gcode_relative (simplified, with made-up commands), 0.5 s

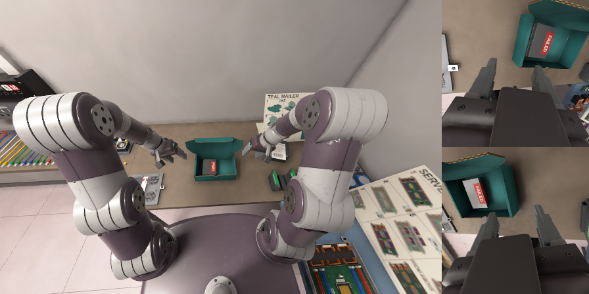R 407 -183 1024, 18 33 -93, -6 -94 -34, 60. L 415 161 1023, 14 -34 -93, -2 -94 34, 60. Base. Head -5 52. Camera 16 -7 1596, 61 -5 -79, -9 -100 0

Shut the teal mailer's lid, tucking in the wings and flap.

T1 G91 G1 X-0.1 Y0.2 Z40.4
T2 G91 G1 X0.1 Y0.0 Z41.0
